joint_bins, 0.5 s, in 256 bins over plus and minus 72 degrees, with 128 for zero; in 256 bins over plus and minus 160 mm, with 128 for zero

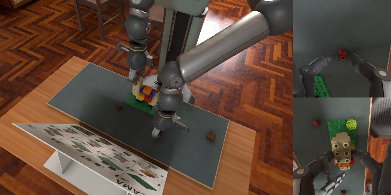R joints 109 9 -111 99 -69 15 0, 490 2 158, 0 0 -100, -100 2 0, 30, tips 0 -24 145, 23 88 140, 0 24 146, -23 88 141. L joints 99 21 -127 79 -57 14 -44, 604 171 38, 0 -1 -100, 97 -24 1, 19, tips 0 21 144, 23 -98 133, 0 -16 145, -23 -103 129. Torso joints 674. Base. Camera 922 233 688, -55 -23 -80, -45 89 5

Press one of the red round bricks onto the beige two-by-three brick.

135 135 128 129 125 135 110 66 128 127 128 128 139 119 128 129 128 128 139 119 128 128 128 128 128 128 128 0 128 123 128 128 128 128 128 134 128 128 128 128 128 128 128 128
